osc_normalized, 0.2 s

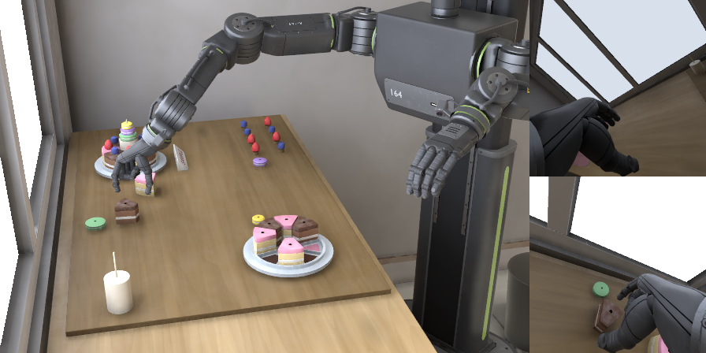R 702 -318 93, 15 11 -98, 58 -81 -1, 39, tips 12 4 104, 12 74 105, 5 36 62, -8 34 56, -18 33 50. L 543 330 271, 37 2 -93, -93 -5 -37, 60, tips 13 -3 105, 17 -76 105, 4 -75 105, -10 -76 102, -23 -77 91. Base. Camera 1438 951 803, -60 -68 -43, -74 67 -1

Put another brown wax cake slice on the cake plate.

[0.018, -0.048, -0.052, -0.002, 0.013, -0.018, 0.04, 0.000, 0.000, 0.000, 0.000, 0.000, 0.000, 0.000, 0.000, 0.000, 0.000, 0.000, 0.000, 0.000, 0.000, 0.000, 0.000, 0.000, 0.000, 0.000, 0.000, 0.000, -0.48, 0.000, 0.000, 0.000, 0.000, 0.000, 0.000, 0.000, 0.000, 0.000, 0.000, 0.000, 0.000, 0.000, 0.000, 0.000, 0.000, 0.000, 0.000]
